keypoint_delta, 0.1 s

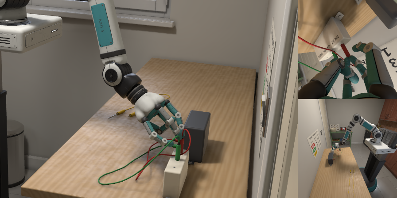R 111 529 1304, 72 58 -38, 52 -81 -27, 17, tips 0 29 100, 33 -11 147, 8 9 148, -6 7 149, -33 -11 147. Camera 658, 2 31 95, 100 -6 0

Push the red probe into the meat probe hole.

R502495500503497499498505502t500500500i500501500m491499497r510493494l500500500
